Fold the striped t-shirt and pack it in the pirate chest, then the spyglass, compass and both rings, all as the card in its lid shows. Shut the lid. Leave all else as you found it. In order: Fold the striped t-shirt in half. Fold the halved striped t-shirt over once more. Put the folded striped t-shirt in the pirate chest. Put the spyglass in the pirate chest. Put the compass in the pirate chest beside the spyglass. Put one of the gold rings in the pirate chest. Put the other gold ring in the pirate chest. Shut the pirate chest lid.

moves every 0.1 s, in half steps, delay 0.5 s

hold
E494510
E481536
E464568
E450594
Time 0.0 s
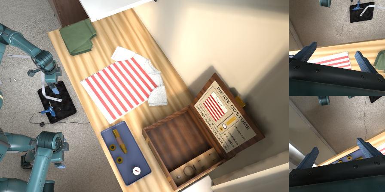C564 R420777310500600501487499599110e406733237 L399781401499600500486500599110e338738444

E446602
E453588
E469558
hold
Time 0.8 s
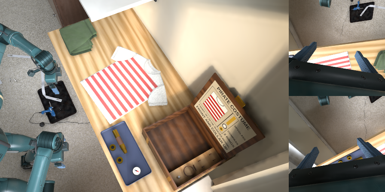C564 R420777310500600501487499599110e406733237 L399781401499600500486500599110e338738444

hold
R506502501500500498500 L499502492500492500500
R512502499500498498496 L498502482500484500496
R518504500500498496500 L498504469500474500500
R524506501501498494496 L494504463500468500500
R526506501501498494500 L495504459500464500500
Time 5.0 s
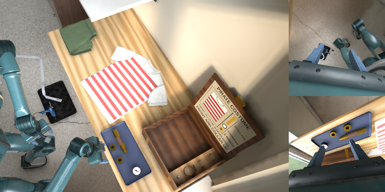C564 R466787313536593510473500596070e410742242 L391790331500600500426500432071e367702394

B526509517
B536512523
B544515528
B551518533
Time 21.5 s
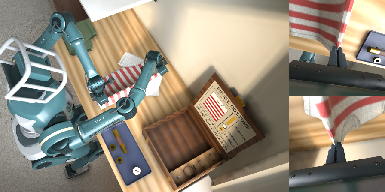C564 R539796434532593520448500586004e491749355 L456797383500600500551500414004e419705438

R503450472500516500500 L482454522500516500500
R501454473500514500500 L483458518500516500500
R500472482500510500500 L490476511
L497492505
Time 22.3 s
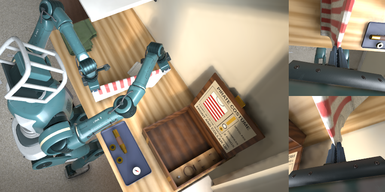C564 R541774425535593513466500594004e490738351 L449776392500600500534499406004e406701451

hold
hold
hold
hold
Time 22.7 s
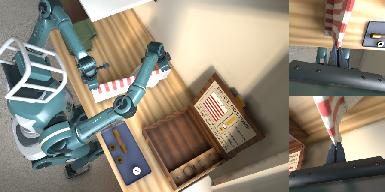C564 R541773424535593512467500595004e490737351 L448775392500600500533500406004e406701451

hold
hold
hold
hold
hold
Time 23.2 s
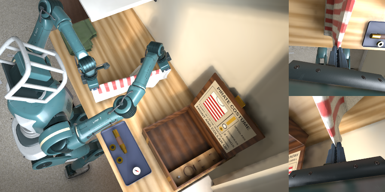C564 R541773424535593513467500595004e490737351 L448775392500600500533500406004e406701451

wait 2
R501480485500508500500 L494482508500508500500
R500462470500514500500 L486466518500516500500
R497452462500518500500 L481460524500518500500
R495456461500520500500 L481462524502518501500
R495460459500520500500 L481464524502520501500
R490464459499520502500 L482466522499520502500
R488464458499520502500 L481470524499520502500
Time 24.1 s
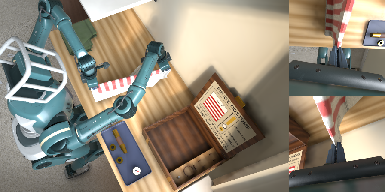C564 R541770422536593511471500596004e490736350 L448772393500600500529499404004e405701452

R486468459500520500500 L482472525500520500500
R484470458500520500500 L482474526502520501500
R481472458498520504500 L481474524502520501500
R480472460500520504500 L482476525500518500500
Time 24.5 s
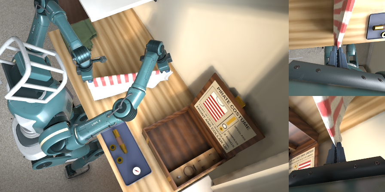C564 R540761414537593506484500599004e490731345 L443764398500600500516500401003e400701458

R478474461500520504500 L482478525500518500500e476504519
R475474462500518504500 L482480526502520501500
R473476461500518504500e493476471 L480480525502520501500
R470478462502520505500e487470468 L482480525500518500500
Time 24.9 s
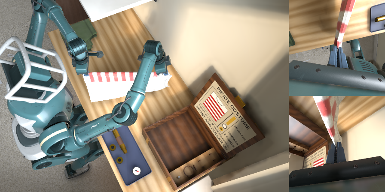C564 R537754405537593501499500600004e490727338 L439758404500600500501500400003e395703463

R469478461502520505500e486468467 L482480525499518502500
R466480462502518505500e486470467 L482482525501520503500
R465482463502520505500e481470467 L482484525502520501500
R462482464502520505500e480470469 L481486524500518500500
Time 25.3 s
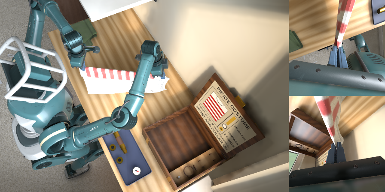C564 R533748396534594496513500599004e490724333 L435754409500600500487500401003e390704468

R460484465502518505500e479470466 L481488524500518500500
R457486466502518505500e478470465 L482488525500520500500
R455488465502520505500e475470466 L482490525502520501500
R454490467500520504500e472472467 L482492525502518501500
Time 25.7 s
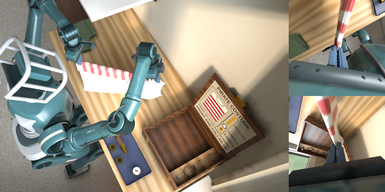C564 R526744388530595492527500596004e487717325 L432750414500600500473500404003e386707472

R452492468501518503500e469472468 L482494522500518500500
R451494469501518503500e468474467 L482494522500518500500
R450492471501518503500e473480470 L482494522500518500500
R450494474501518503500e479486471 L482494522502518501500
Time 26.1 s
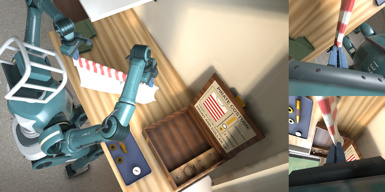C564 R517741380525596489540499592004e482711318 L428747419500600500460500409003e382710476

R450496474501518503500 L483496520502516501500
R448496475501518503500 L483496520499516502500
R447494476501516503500 L483496520499518502500
R446494478501516503500 L483496520500518500500
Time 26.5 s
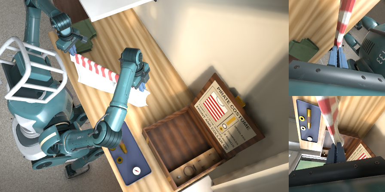C564 R507739373522597487552500585004e476705310 L424746424500600500448500415003e379713479

R448496479501516503500 L483496518500516500500
R447496481501516503500 L484496517502516501500
R446496483501516503500 L483498518502516501500
R444496482502516501500 L483498518500516500500
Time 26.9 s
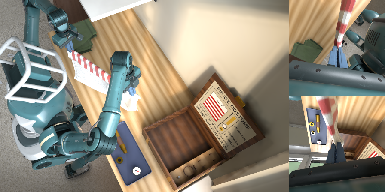C564 R496738367519597485563500578004e472702304 L420745429500600500437500422003e375716482

R443498484502516501500 L483496518500516500500
R444498486501516503500 L484498517500514500500
R445498489501516503500 L484498517500514500500
R445498489499514502500 L484498517500514500500e476506503
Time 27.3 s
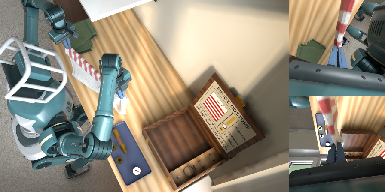C564 R484737363516597484571500570004e469701299 L416744433500600500428500430003e373719484

R443498488500514500500 L484498517502516501500e470500500
R442498490500514500500e492498494 L483500516502516501500e469500499
R446500492502514501500e504504497 L485500515500514500500e469502499
R456500493501512503500e505504498 L489500512500510500500e473500499
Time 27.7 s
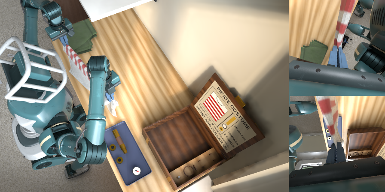C564 R472737359513598483579500561004e465700295 L413743436500600500421500439003e370722486

R467500494499510502500e502500501 L491498509500508500500e480500499
R483500498 Le489500499
L499500502
hold
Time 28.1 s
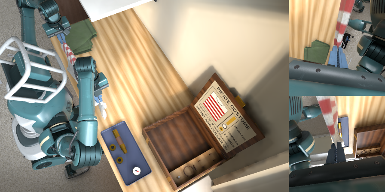C564 R460736357512598482585499553004e461698293 L409743440500600500415500448003e364723487

hold
hold
hold
R500500500
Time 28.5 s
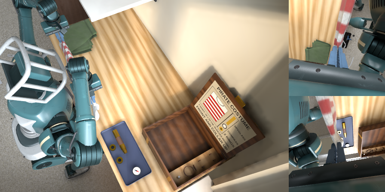C564 R454737356510598481588500548004e462698293 L408743441500600500412500452003e360724486

hold
hold
hold
hold
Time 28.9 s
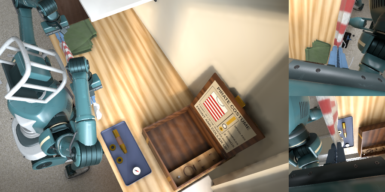C564 R455737356510598481588500548004e462698293 L408743441500600500412500452003e360724486

hold
hold
hold
hold
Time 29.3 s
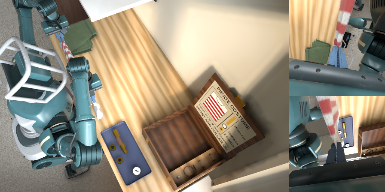C564 R455737356510598481588500548004e462698293 L408743441500600500412500452003e360724486

hold
hold
hold
hold
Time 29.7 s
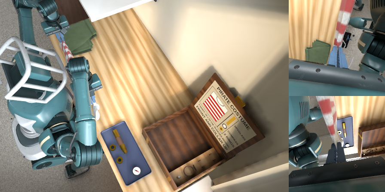C564 R455737356510598481588500548004e462698293 L408743441500600500412500452003e360724486

hold
hold
hold
hold
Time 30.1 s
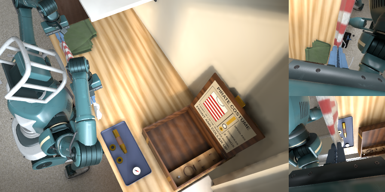C564 R455737356510598481588500548004e462698293 L408743441500600500412500452003e360724486

hold
hold
hold
hold
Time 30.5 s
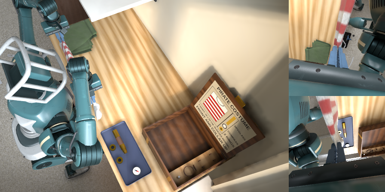C564 R455737356510598481588500548004e462698293 L408743441500600500412500452003e360724486

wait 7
R507504504 L508506506501502498500
R518508509 L517512511504502493500
R528514515498500499500 L528520515506500489500
R534520518496500498500 L535524519507500486500
R535524519 L539528521507500486500
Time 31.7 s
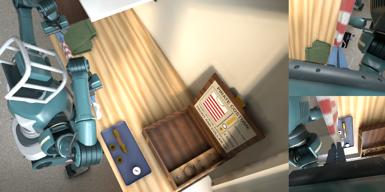C564 R455737356510598481588500548004e462698293 L408743441500600500412500452003e360724486

R535526519498500499500 L537530520507500486500
R534528518496500498500 L535532519508500484500
R532530517e512502515 L533534520508500484500
R530532516 L531536519508500484500
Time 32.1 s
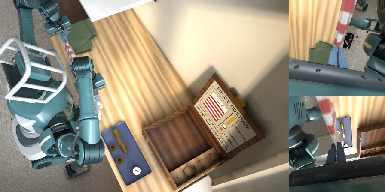C564 R459739358511598481588500548004e463699295 L412746444506600503412506452003e360725487

R528532515499500497500 L530536516508500484500
R527534514 L529538513508500484500e488516505
R525536513498502499500 L527538514508500484500
R526538511498502499500 L527538514508500484500
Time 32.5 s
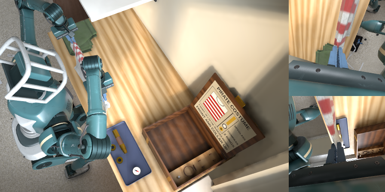C564 R466745362511597478588501548004e468701299 L420753448516598509414518453003e360728489

R525538513498500499500 L527538514507500488500
R525536513 L527538514506500489500
R527536512499500497500 L526538516504500493500
R527536512e511506517 L526540516503500495500
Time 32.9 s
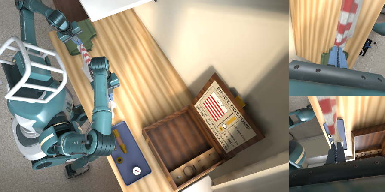C564 R472752366512597478588500548004e471702302 L427761451527595515416531454003e359732490

R527536514498500499500 L527538514502500496500
R528534515 L527536514
R528534515498500499500 L528536515
R528534515 L528538515
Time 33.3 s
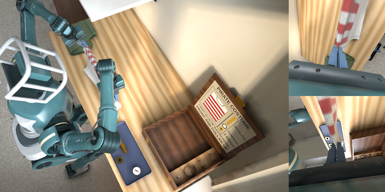C564 R477760368512596476588500548004e475704305 L432770454535592519420540456003e358736492

R528536515 L528536515
R528536515498500499500 L528536515
R531534514 L528536515
R531534514499502497500 L529536518e512504502
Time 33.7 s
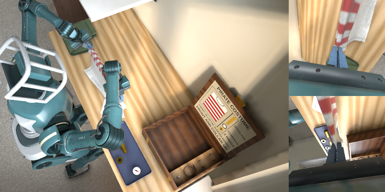C564 R483768372513596475588500548004e478707309 L438778458537591520420542456003e360739493

R531534514 L529532518
R531534514498500499500 L530530516
R531534514498500499500e509512525 L530530516
R530534516 L532528517499500502500
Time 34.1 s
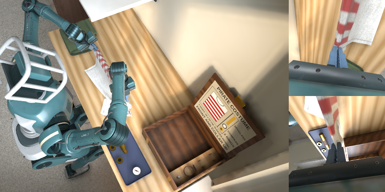C564 R489775375514596474588501548004e482710314 L444786461537591520420542456003e363742494

R532532517499500497500 L530526516498502504500
R535532516 L530524516497500505500
R533532515498500499500 L530522516497500510500
R534530513496500498500 L532522517494500511500
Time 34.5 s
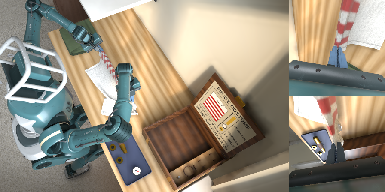C564 R496783378514595473588501548004e485714318 L450793464537591520420542456003e367743494

R535530516 L532522517493500512500
R534530518 L529520518493500514500
R533530515499500497500 L530518516493500514500
R527524512 L525514513493500512500
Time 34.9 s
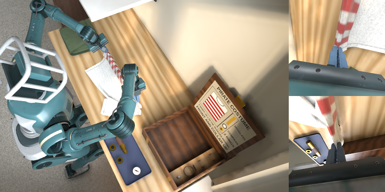C564 R502790382515595472588500548004e487717324 L457798468533593518419538456003e372744495

R520516509498500499500 L518510509495500509500
R510508503 L509504505
hold
R500500500
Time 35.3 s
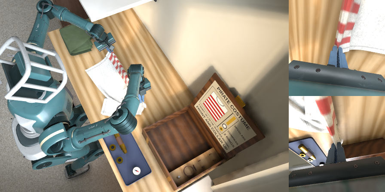C564 R509796386515594471588500548004e489722329 L464803472524596513415527454003e381744494

hold
hold
hold
hold
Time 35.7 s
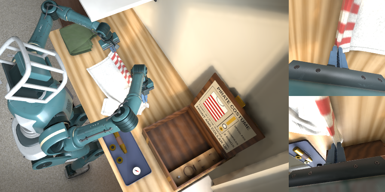C564 R513800387516594470588500548004e490725333 L467805473519598510414521453003e386745493

R505504503 L503502504498500504500e509492496
R514508507 L508506506497500505500
R522514509498498499500 L516510508495498509500
R527516512 L518514509494498511500
R530518516499498497500 L519514510494498511500
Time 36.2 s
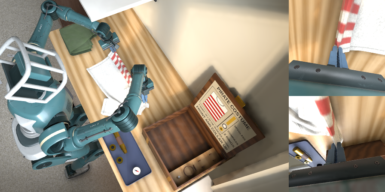C564 R513800387516594470588500548004e491725333 L467805473519598510414521453003e386745493

R530520516496498498500 L519516510496496512500
R529520513496496498500 L518516509494496511500
R527520512 L518516509494498511500
R527522512499498497500 L517516511494498511500
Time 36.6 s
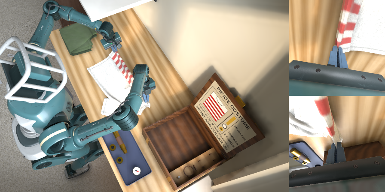C564 R516802389517594469587500549004e491727335 L469806475514599507414516452003e389744492

R527522514499498497500e507532517 L519518510494498511500
R527524514499496497500 L518518509493498512500
R527524512 L516518508493498514500
R527524512502496496500 L516518508493498514500
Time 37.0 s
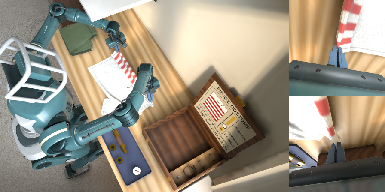C564 R522806392518593468586501550004e492731340 L473810477506600503414507450003e396746490

R525526513503496495500 L516520508493498514500
R523526512502496496500 L516520508493498514500
R525524513502496496500 L515520510493498512500
R519522510 L511516508494498511500
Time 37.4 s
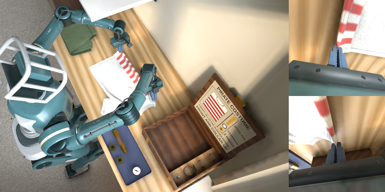C564 R528811395520593468585500552004e493737344 L477813479497600498414497448003e403748487

R515516506502498496500 L509512505495498509500
R507508504
hold
R500500500
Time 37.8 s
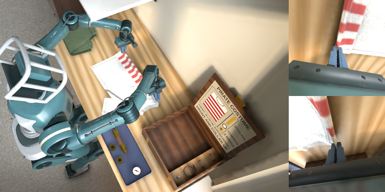C564 R533816398523593470584497554004e493742347 L480817481487599492416485448003e412752482

hold
hold
hold
hold
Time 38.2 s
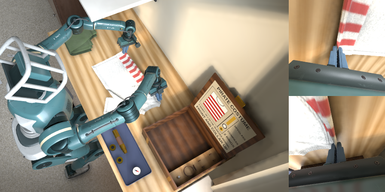C564 R536819400525593471583495556004e493745349 L482819481482598489417479448003e418755478

R499500497
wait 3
R504500502500500500510 L503500504500500500510
R507500504500500500512 L504500505500500500513
R507500504 L507500504
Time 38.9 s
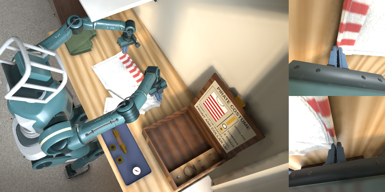C564 R535819399525593471583495556004e493745349 L482819481483598489417479447003e418755479

R506500506500500500508 L507500504500500500509
R506500506 L507500504
R506500506500500500508 L507500504500500500508
R507500504 L508500502
R507500504500500500509 L507500504500500500508
